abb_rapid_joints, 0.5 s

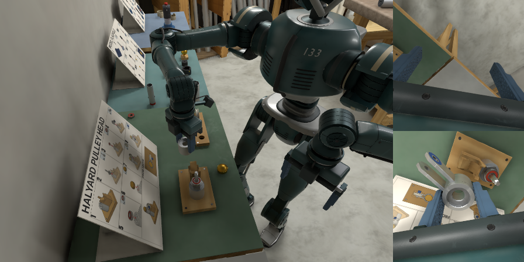R joints 90 28 -88 95 -89 93 -115, 465 -90 192, -1 -1 -100, -3 100 -1, 46. L joints 92 66 -84 128 -84 95 -118, 350 248 214, -1 0 -100, 0 100 0, 110. Torso joints 411. Base. Camera 773 333 746, -46 -55 -69, -75 66 -2
T_ROB_R: MoveAbsJ [90.3,28.0,-87.9,95.1,-89.0,92.9,-114.9], vmax, fine, tool0;
T_ROB_R: g_MoveTo 45.5;
T_ROB_L: MoveAbsJ [91.5,65.9,-84.0,127.8,-84.5,95.4,-117.8], vmax, fine, tool0;
T_ROB_L: g_MoveTo 110.0;
Set_torso [410.8];
Set_base [0.0,0.0,0.0];

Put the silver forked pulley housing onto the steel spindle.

T_ROB_R: MoveAbsJ [90.7,13.6,-89.3,81.1,-89.2,91.7,-139.7], vmax, fine, tool0;
T_ROB_R: g_MoveTo 35.7;
T_ROB_L: MoveAbsJ [91.6,65.9,-83.9,127.8,-84.3,95.5,-117.8], vmax, fine, tool0;
Set_torso [409.9];
Set_base [-0.1,0.2,0.0];
